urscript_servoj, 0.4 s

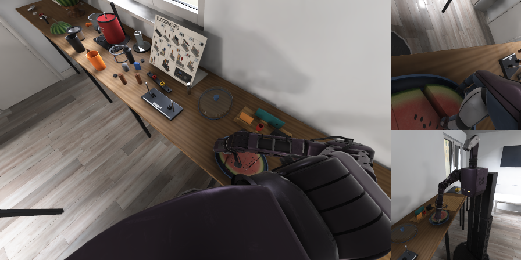R joints 0 62 -47 123 28 -55 -1, 291 -228 41, -2 -37 -93, 56 77 -32, 30, tips 12 10 105, 12 66 105, 5 38 53, -8 36 47, -18 35 43. Torso joints 849. Base. Head -19 61. Camera 112 -24 692, 46 -16 -88, -33 -95 0
servoj([0.0087, 1.0863, -0.8248, 2.1412, 0.4901, -0.9554, -0.0234])
rq_move(161)
set_thumb([0.012, 0.010, 0.105])
set_index([0.012, 0.066, 0.105])
set_middle([0.005, 0.038, 0.053])
set_ring([-0.008, 0.036, 0.047])
set_little([-0.018, 0.035, 0.043])
set_torso([0.849])
set_base([0.000, 0.000, 0.0000])
set_head([-0.3312, 1.0657])

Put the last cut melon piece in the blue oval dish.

servoj([0.0104, 1.0953, -0.8204, 2.1560, 0.4958, -0.9628, -0.0192])
rq_move(128)
set_thumb([0.013, 0.003, 0.105])
set_index([0.013, 0.076, 0.105])
set_middle([0.005, 0.036, 0.059])
set_ring([-0.008, 0.034, 0.052])
set_little([-0.018, 0.034, 0.047])
set_base([0.000, 0.000, 0.0001])
set_head([-0.3311, 1.0636])
